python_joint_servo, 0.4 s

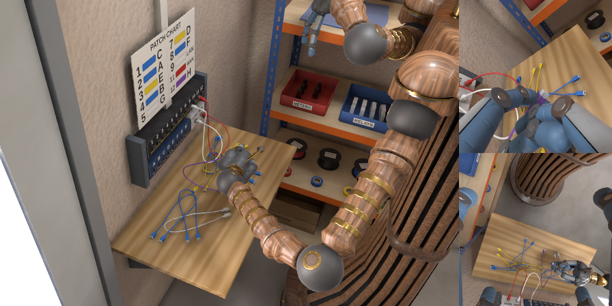R joints -72 104 57 136 -132 -113 -138, 355 -165 592, -19 15 -97, 43 90 5, 195, tips 0 -110 179, 109 0 179, 0 109 179, -109 0 179. L joints 76 62 -113 112 -64 40 -158, 562 98 212, 13 -90 -42, -98 -16 6, 0, tips 0 -21 145, 9 0 178, 0 24 105, -19 1 182. Torso joints 479. Base. Camera 266 1226 1254, 22 -72 -66, -94 -34 5
right.servo_j([-1.263, 1.813, 1.000, 2.376, -2.303, -1.966, -2.412])
right.gripper.move(0.195)
right.move_thumb(0.000, -0.110, 0.179)
right.move_index(0.109, 0.000, 0.179)
right.move_middle(0.000, 0.109, 0.179)
right.move_ring(-0.109, 0.000, 0.179)
left.servo_j([1.331, 1.085, -1.970, 1.962, -1.120, 0.691, -2.760])
left.gripper.move(0.000)
left.move_thumb(0.000, -0.021, 0.145)
left.move_index(0.009, 0.000, 0.178)
left.move_middle(0.000, 0.024, 0.105)
left.move_ring(-0.019, 0.001, 0.182)
torso.move(0.479)
base.move(0.000, 0.000, 0.000)

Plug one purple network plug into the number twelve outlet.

left.servo_j([1.340, 1.081, -1.969, 1.955, -1.114, 0.703, -2.773])
left.move_thumb(0.000, -0.026, 0.139)
left.move_index(-0.002, 0.001, 0.171)
left.move_middle(0.000, 0.025, 0.110)
left.move_ring(-0.008, 0.000, 0.177)
